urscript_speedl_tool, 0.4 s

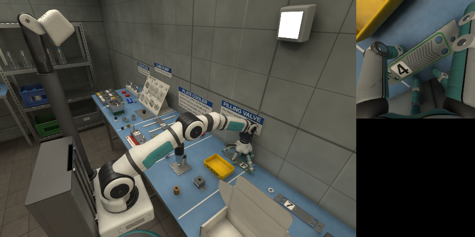R 386 769 789, 0 100 0, 83 0 56, 74, tips 0 -44 147, 111 -36 131, 26 37 146, -26 36 147, -113 -36 129. Base. Camera 786, 0 51 86, 100 0 0

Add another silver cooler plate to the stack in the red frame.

speedl(in_tool([-0.001, -0.001, 0.004, 0.00, 0.00, 0.00]), a=5)
rq_move(136)
set_thumb([0.000, 0.000, 0.000])
set_index([0.000, 0.000, 0.000])
set_middle([0.000, 0.000, 0.000])
set_ring([0.000, 0.000, 0.000])
set_little([0.000, 0.000, 0.000])
set_base([0.000, 0.000, 0.000])
